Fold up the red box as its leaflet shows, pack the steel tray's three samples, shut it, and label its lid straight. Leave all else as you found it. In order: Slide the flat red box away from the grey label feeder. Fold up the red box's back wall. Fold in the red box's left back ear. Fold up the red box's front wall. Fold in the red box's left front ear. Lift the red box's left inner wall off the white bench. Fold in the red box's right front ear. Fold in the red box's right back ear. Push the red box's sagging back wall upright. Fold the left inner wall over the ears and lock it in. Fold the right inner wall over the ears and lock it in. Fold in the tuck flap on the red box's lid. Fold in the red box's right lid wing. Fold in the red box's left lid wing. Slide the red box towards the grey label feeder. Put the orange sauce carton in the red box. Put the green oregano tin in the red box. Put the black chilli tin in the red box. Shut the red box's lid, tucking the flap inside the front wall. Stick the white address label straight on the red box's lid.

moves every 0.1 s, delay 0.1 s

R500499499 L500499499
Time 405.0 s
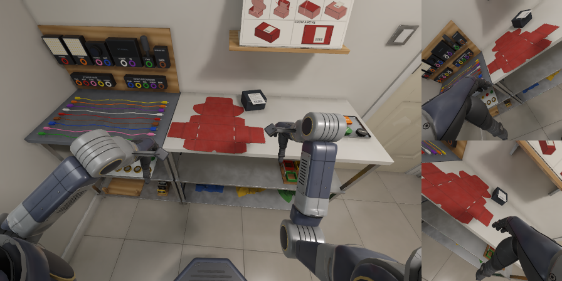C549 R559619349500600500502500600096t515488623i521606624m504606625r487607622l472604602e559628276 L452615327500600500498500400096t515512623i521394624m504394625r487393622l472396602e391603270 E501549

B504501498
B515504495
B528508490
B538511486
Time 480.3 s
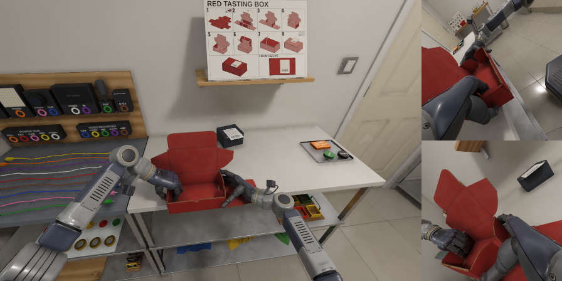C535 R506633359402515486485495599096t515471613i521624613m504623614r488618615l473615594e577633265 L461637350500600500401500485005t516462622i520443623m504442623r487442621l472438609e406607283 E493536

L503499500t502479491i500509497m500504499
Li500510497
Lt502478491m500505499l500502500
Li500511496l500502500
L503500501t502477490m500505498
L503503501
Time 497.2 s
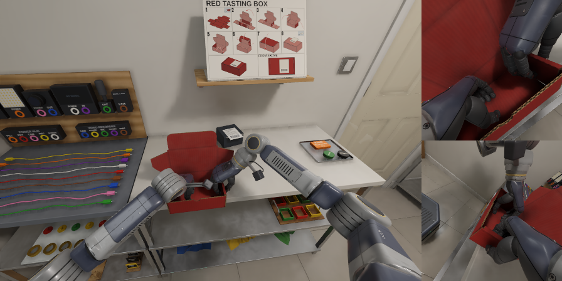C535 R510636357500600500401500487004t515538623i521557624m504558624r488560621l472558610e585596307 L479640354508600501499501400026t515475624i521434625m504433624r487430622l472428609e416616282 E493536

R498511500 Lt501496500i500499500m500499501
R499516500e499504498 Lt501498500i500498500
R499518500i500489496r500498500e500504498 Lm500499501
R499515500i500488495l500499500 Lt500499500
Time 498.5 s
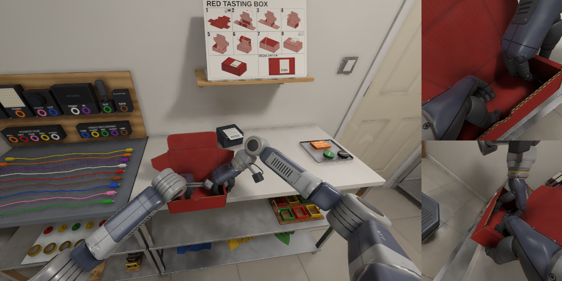C535 R510638357500600500401500487010t515534623i520559624m504560624r488561621l473560610e585597307 L479640355508600501499501400027t515475624i521432625m504433624r487430622l472428609e416616282 E493536

Rt500491501i500508501m500507501r500507500l500511500 Lm500498501
Rr500506500
Ri501503501m500503501 Lt500497500i500501500
Lt501496500
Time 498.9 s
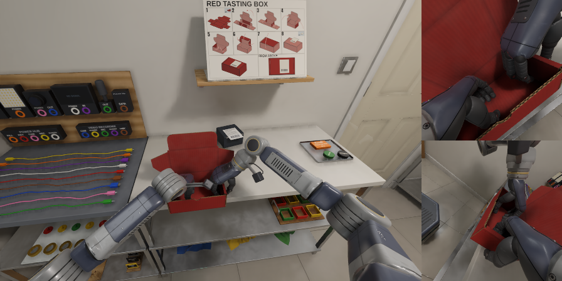C535 R510638357500600500401500487027t514526624i521567625m504568625r488569621l473571610e585597307 L479640355508600501499501400027t515475624i521432625m504433624r487430622l472428609e416616282 E493536

Lm500499501
Ri500501500
R500502500
hold
Lt500497500
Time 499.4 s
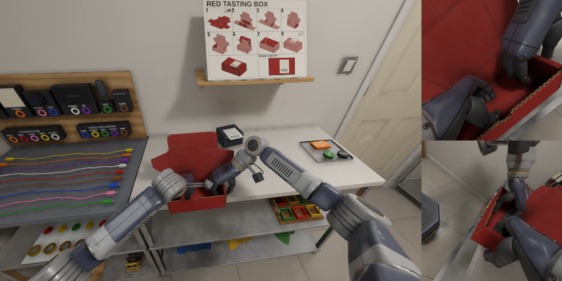C535 R510638357500600500401500487028t514525624i521568626m504568625r488569621l473571610e586597307 L479640355508600501499502400027t515475624i521433625m504433624r487430622l472428609e416616282 E493536

Lm500498501
R499498501t501499500i500501500m500501500r500501500l500501500
R499484501499500500500
R499469501498500500500
R498460500498500500500e500478510 Lt501496500m500499501
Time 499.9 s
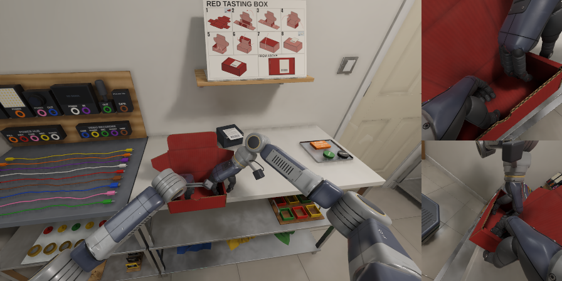C535 R510631357500600499401500487029t515524624i521569626m504569625r488570621l473572610e585594309 L479640355508600501499501400027t515475623i521433625m504433624r487430622l472428609e416616282 E493536

R498459500497500499500e499476511
R510471503497500499500e502483506
R522488505496500500500e506493499
R518505504497500500500e505500497
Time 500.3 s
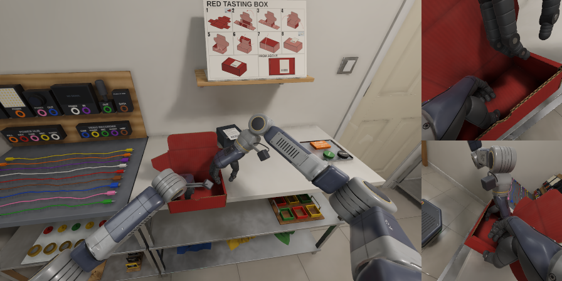C535 R515618358500600494401500487030t515524624i521569626m504569625r488570621l473572610e587587311 L479640355508600502499502400027t515475623i521433625m504433624r487430622l472428609e416616282 E493536

R505516502
R498520501
R498518500
R501518501m500502501
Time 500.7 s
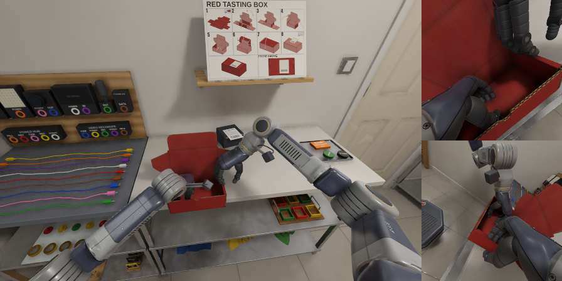C535 R515622358499600494401498487027t515524624i521566624m504566624r488570621l473572610e587589311 L479640355508600502499502400027t515474623i521433625m504432624r487430622l472428609e416616283 E493536

Ri500504502m500504502
Rm500505502
Ri500506502m500506503
Rm500507503
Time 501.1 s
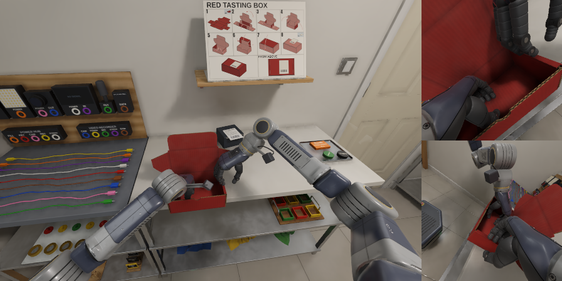C535 R515622359498600494401497487027t515524624i521566624m504566624r488570621l473572610e587590311 L479640355508600502499502400026t515474623i521433625m504432624r487430622l472428609e416616283 E493536

R502516501t500497500i500509502m500510503r500502500l500502500
R502504501t500493500i500515502m500516503r500507500l500507500
R502488501499500497500i500517502m501517503
R500477502498502505500i501514501m501516502
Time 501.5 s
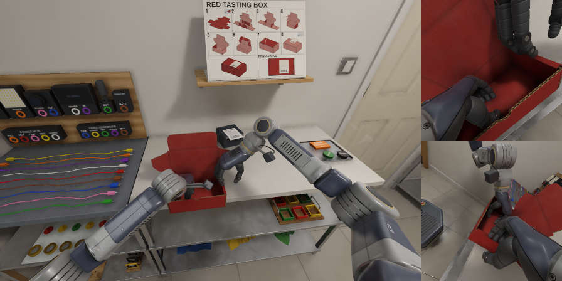C535 R516620358499600493401498487045t515519624i521579626m504579626r488575621l473578610e587588310 L479640355508600502499502400027t515475623i521433625m504433624r487430622l472428609e416616282 E493536

R500474503496505514500i500499499m500502499e507503494
R503478503495507521500i500494499m500494499e510512488
R504481504495509525500i500493499 Li500501500
R503483504494509526500
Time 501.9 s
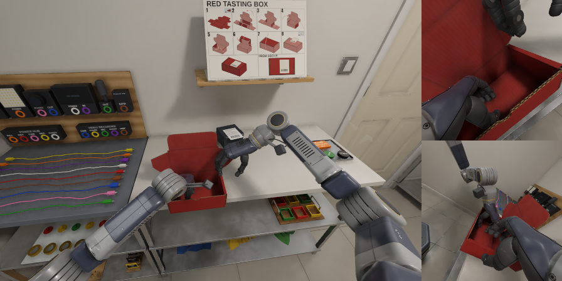C535 R516608359464593488407464500045t515517624i521577625m504578626r488577621l473579610e590594306 L479640355508600502499502400027t515475623i521433625m504433624r487430622l472428609e416616282 E493536

R502483503494508525500m500498500
R502483503494509525500
R502484503494509526500e497528481
R502484503494508526500e494527481 Li500499500
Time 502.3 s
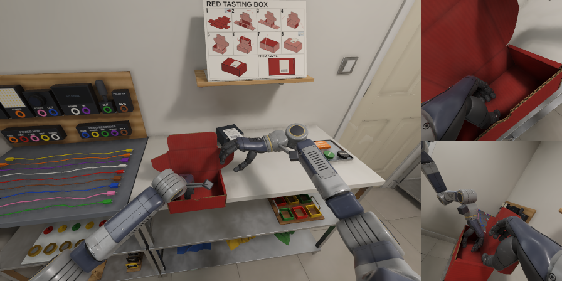C535 R516601360434574487425435514044t515517624i521576625m504577626r488577621l473579610e590606298 L479640355508600502499502400026t515475623i521434625m504433624r487430622l472428609e416616282 E493536

R502485504494509525500e490527482 Lt500497500
R501487508490509522500e489522485
R502489513485509519500e490516491
R502491518481509517500e491512494 Lt501496500
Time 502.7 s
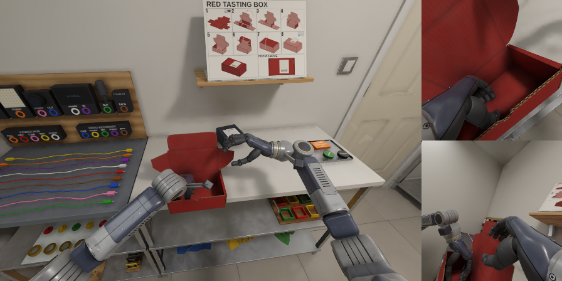C535 R516593364411545489454418535044t515517624i521576625m504577626r488577621l473579610e585616292 L479640355508600502499502400027t515475623i521433625m504433624r487430622l472428609e416616282 E493536

R503492522479508516500e492508496 Lt501495500i500501500
R497496528477508512500e492503503
R488501533477507509500e492499509
R477504522485505505500e490500507
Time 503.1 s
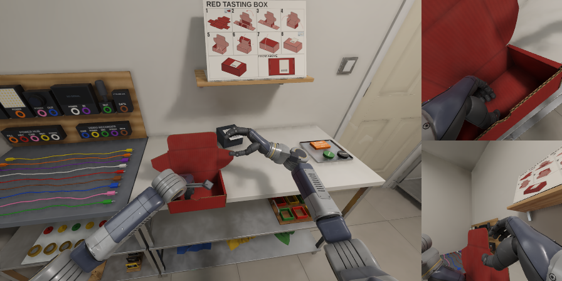C535 R514590375403522489476429566044t515517624i521576625m504577626r488577621l473579610e582617293 L479640355508600502499502400026t515475623i521434625m504433624r487430622l472428609e416616282 E493536

R469507504e489506500
R467508494501500500500e488508498 Lt500496500i500499500
R469508495503499500500e487507501 Lt500497500
R479504497511499502500e485505503
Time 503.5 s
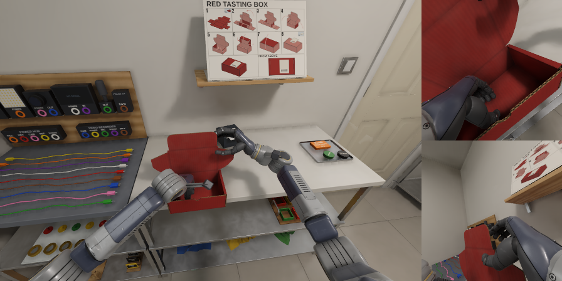C535 R500593375403521489478429566044t515517624i521576625m504577626r488577621l473579610e576619293 L479640355508600502499502400027t515475623i521433625m504433624r487430622l472428609e416616282 E493536

R493499498521499505500e484502506
R500496499525498507500 Lt500496500
R501495499526497507500 Li500501500
R500498497527499504500 Lt501495500
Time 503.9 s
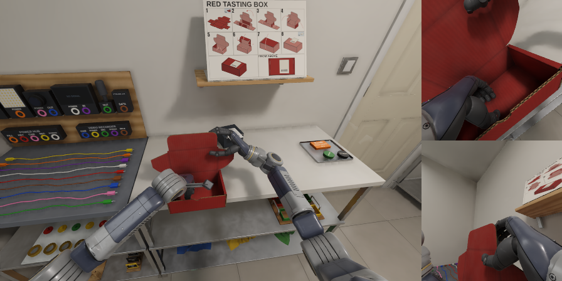C535 R499591374401515492484409539044t515517624i521576625m504577626r488577621l473579610e569619298 L479640355508600502499502400027t515475623i521433625m504433624r487430622l472428609e416616282 E493536

R500501494527502502500
R500502493527503501500
R499502493528503500500t498500500e498493508 Lt500496500
R498505494528503499500t496500500i500499500 Li500499500
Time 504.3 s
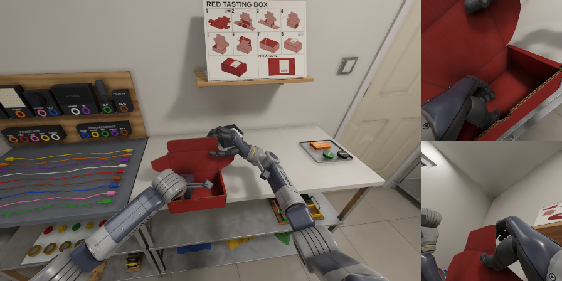C535 R500592372401513502487401499044t520517625i521577625m504577626r488577621l473579610e566617301 L479640355508600502499502400026t515475623i521434625m504433624r487430622l472428609e416616282 E493536

R498509494527504497500t493500500 Lt500497500
R497512494527505496500t491499500 Lm500499501
R496515494527506496500t490496500
R496521495524506496500t490494500
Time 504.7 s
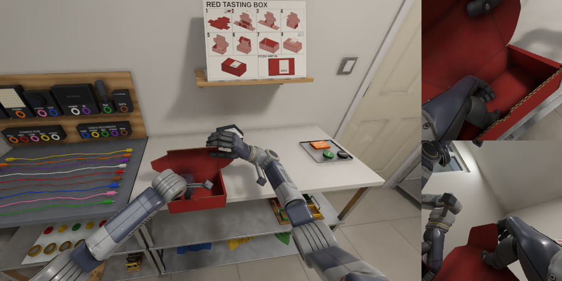C535 R499596368402513516481412457040t517523624i520578625m504577626r488577621l473579610e565616302 L479640355508600502499502400027t515474623i521433625m504433624r487430622l472428609e416616282 E493536

R496525496519506496500t491492500i502497501 Lt501496500
R497520498512505496500t492491500 Li500501500
Rt494490500i502494500
R498506502t495490500i501493499
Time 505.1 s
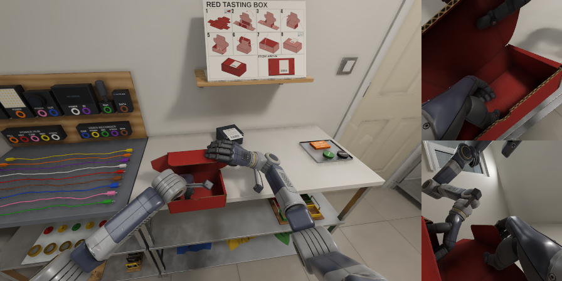C535 R499601367404513523476420446042t513521624i521579626m504577626r488577621l473579610e566619300 L479640355508600502499502400026t515474623i521433625m504432624r487430622l472428609e416616282 E493536

Rt497490500i501493499
Rt497490500
R499502503496499500500t498485500i501500500m500505500r500505500l500505500 Lt500497500i500499500
R501497504487498502500t499475499i501510500m500514500r500514500l499513499e503500499
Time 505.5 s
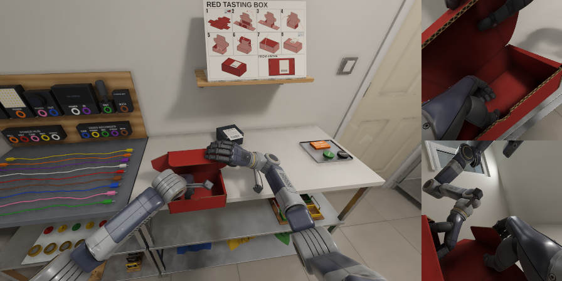C535 R499601367403513522477418447046t512516624i521577626m504577626r488578621l473580610e565618300 L479640355508600502499502400026t515474623i521434625m504432624r487430622l472428609e416616282 E493536

R502491504478498503500t500470497i501518499m500517499r500516500l499516497e504504495
R503488504474497504500t500473496i501518499r500513500e503506492
R509488505473497504500t500482496i501513499 Lt500496500i500501500
R526491508472498502500t501491497i499497500m500497500r500498500l500499501 Lt501495500
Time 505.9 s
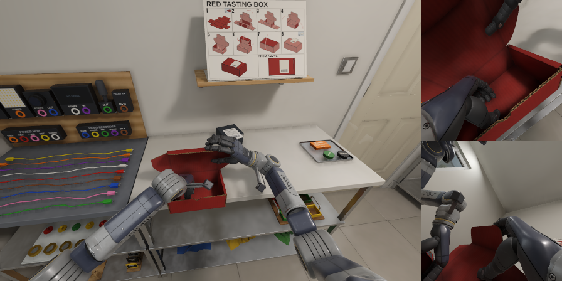C535 R501596368402514513483404479096t513485621i522598625m504594625r488594622l472594608e567620297 L479640355508600502499502400027t515475623i521433625m504433624r487430622l472428609e416616282 E493536

R539495510471498500500t502514503i499488501r500501500l500502499
R536500512470499498500t502529505i498481501m500493500
R524504513471500495500t501502502i499502500m500503500e519497494 Lt500496500
R515506513471500494500t501499500e518495496 Li500499500
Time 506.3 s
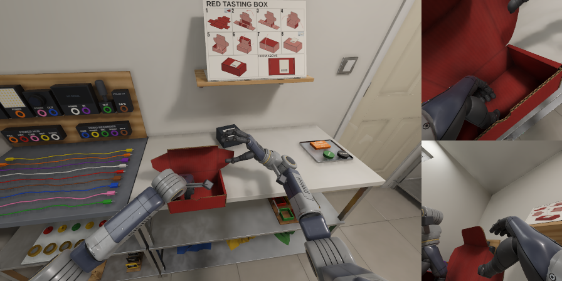C535 R515596373402521504480405523069t515502625i521584626m504589625r488595622l472596607e575620294 L479640355508600502499502400026t515475623i521434625m504433624r487430622l472428609e416616282 E493536

R511508513471501495500t500499499i500509499m500504500r500498500l500499501e516495496 Lt500497500
R510509513471503496500t500505500i500504499m500502500r499500500l500500501e514498494
R510510513471506496500r499500500e514500492
R510511513472508496500r500501500 Lt501496500i500501500
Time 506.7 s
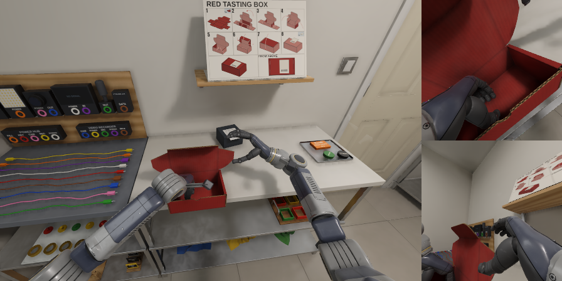C535 R520600378404528497476426562080t515499624i521594625m504594625r487594622l472595607e581619291 L479640355508600502499502400027t515475623i521433625m504433624r487430622l472428609e416616282 E493536

R510512513472509496500 Lt501495500
R509512513472509497500l500501500
R510512513472509497500
R511512513471509497500e522483500 Lt500496500
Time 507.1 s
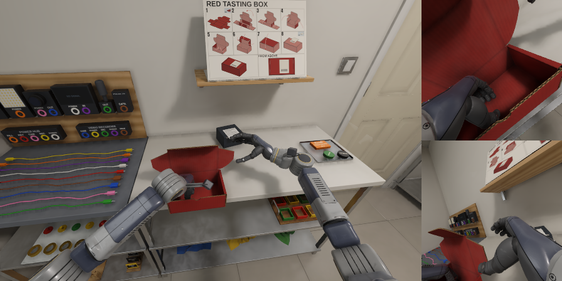C535 R525605384405532497483460590080t515499624i521594625m504594625r488595622l472596606e588616288 L479640355508600502499502400026t515475623i521434625m504433624r487430622l472428609e416616282 E493536

R509511517475508497500 Li500499500
R502506529486504498500 Lt500497500
R489501533
R468499516
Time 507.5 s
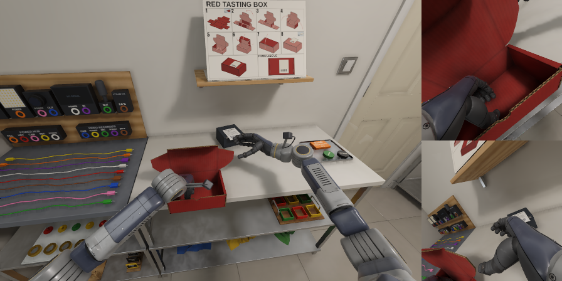C535 R524608395406534495489483598080t515499624i521594625m504594625r488595622l472596607e589608296 L479640355508600502499502400027t515475623i521433625m504433624r487430622l472428609e416616282 E493536

R461500493500501500500e495506498 Lt501496500
R483500470500502500500e512514475 Lt501494500i500501500m500499501
R502500457501504500500e520518460
R495501457500505500500e516517461
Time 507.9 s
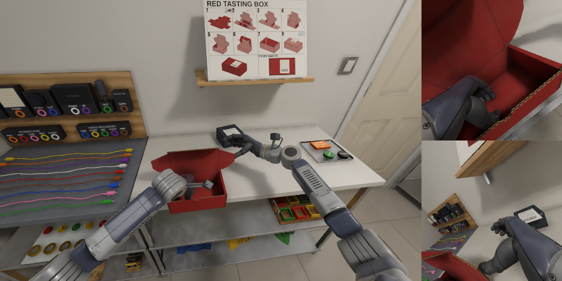C535 R518608384406534499493483598078t514501625i521594625m504594625r488595622l472596607e593613288 L479640355508600502499502400027t515475624i521433625m504433624r487430622l472428609e416616282 E493536

R478501466499506500500e509511474 Lt501495500
R466500484500508500500e505501493 Lt501496500i500499500m500498501
R462500499500510500500t504495499e502492509 Lt501497500
R466501509500510500500 Lt500498500i500499500
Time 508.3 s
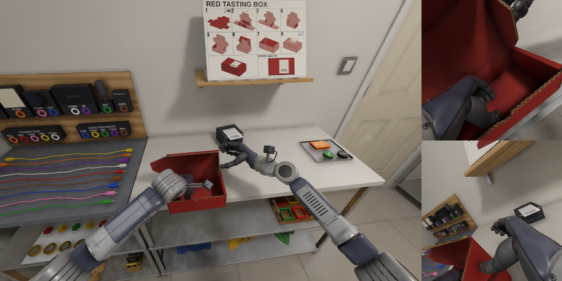C535 R504608377407534513507483598080t514499624i521594625m504594625r488595622l472596607e595614283 L479640355508600502499502400027t515474624i521433625m504432624r487430622l472428609e416616282 E493536

R474500517500508501500
R482500523500507500500t503499500 Lt500498500
R487501525500506500500 Lt501497500i500501500
R497502506500500500500 Lt501495500m500500501
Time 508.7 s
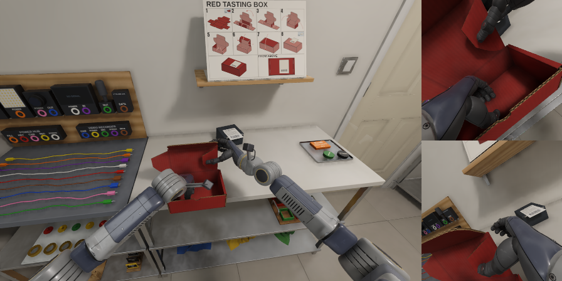C535 R497607385408533521515483597083t516496624i521594625m504594625r488595622l472596607e588615290 L479640355508600501499501400027t515474623i521432625m504432624r487430622l472428609e416616282 E493536

R509501479500494500500t501502501e524488490 Lt501494500i500502500
R520501468500491500500t499502501e533487480
R526502470499490500500t498503501 Lt500495500
R530501477499491500500 Lt500497500i500499500
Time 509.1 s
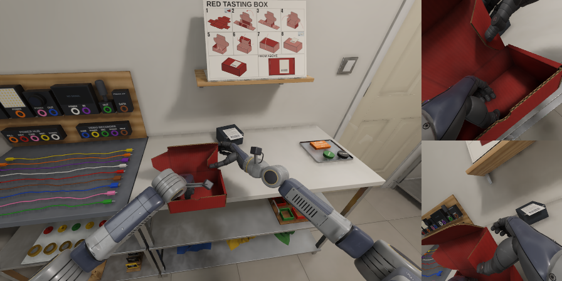C535 R505608374406533510504483598081t517498625i521594625m504594625r488595622l472596607e598611283 L479640355508600502499502400026t515474624i521434625m504432624r487430622l472428609e416616282 E493536

R532500483500492500500 Lt500498500m500499501
R524500490500494500500 Lt500499500i500498500
R510500496
hold
